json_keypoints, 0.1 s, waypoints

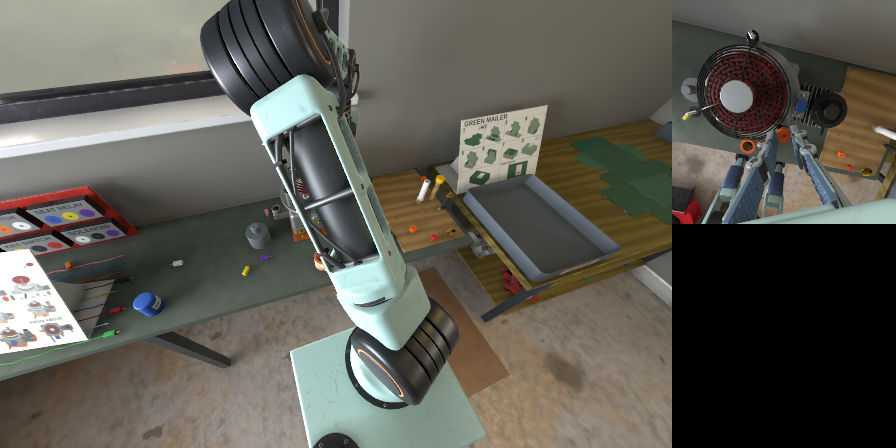R 540 -85 1055, 0 0 -100, 43 -90 0, 23. Base. Camera -9 110 1539, 57 -20 -79, -33 -94 0
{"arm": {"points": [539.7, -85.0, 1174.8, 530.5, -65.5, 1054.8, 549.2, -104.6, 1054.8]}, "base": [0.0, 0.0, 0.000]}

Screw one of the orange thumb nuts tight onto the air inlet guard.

{"arm": {"points": [538.9, -84.5, 1175.9, 534.6, -75.6, 1055.9, 543.5, -93.5, 1055.9]}, "base": [0.1, -0.1, 0.000]}
